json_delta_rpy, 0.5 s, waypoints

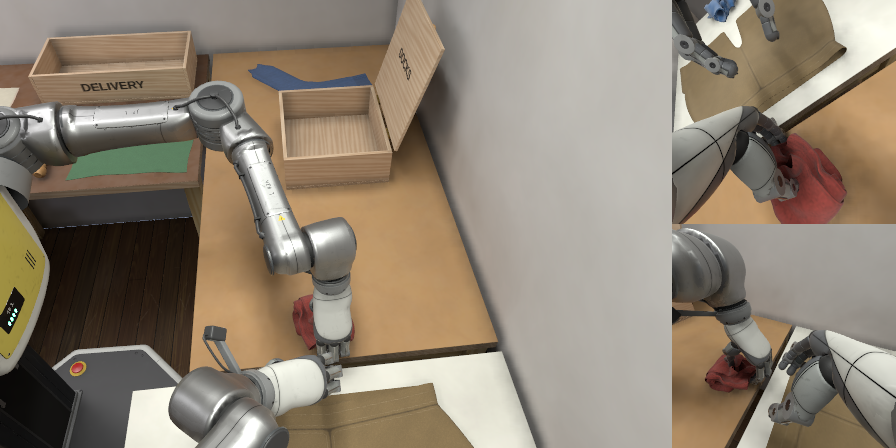R 600 -172 930, -3 47 -88, 100 6 0, 53, tips 13 16 134, 25 85 135, 6 85 135, -11 86 131. L 649 -48 833, -2 37 -93, -6 93 37, 52, tips 13 -18 134, 24 -87 135, 7 -86 135, -11 -86 132. Base. Camera 621 -522 1697, 7 65 -76, 100 -9 1

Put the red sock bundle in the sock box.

{"right": {"position": {"x": 0.0, "y": 0.2, "z": 0.0}, "thumb": {"thumb_x": 0.5, "thumb_y": 0.1, "thumb_z": 0.0}, "index": {"index_x": 0.0, "index_y": 0.1, "index_z": 0.0}, "middle": {"middle_x": 0.0, "middle_y": -0.1, "middle_z": -0.1}, "ring": {"ring_x": 0.1, "ring_y": -0.7, "ring_z": 0.0}}, "left": {"position": {"x": -0.2, "y": -3.6, "z": -8.0}, "rotation": {"roll": -8.6, "pitch": -0.7, "yaw": 0.0}, "grip": 0.57, "thumb": {"thumb_x": -1.1, "thumb_y": 5.7, "thumb_z": 0.4}, "index": {"index_x": 0.0, "index_y": -0.4, "index_z": 0.5}, "middle": {"middle_x": 0.0, "middle_y": -2.6, "middle_z": 0.8}, "ring": {"ring_x": -0.2, "ring_y": -2.9, "ring_z": 0.0}}}
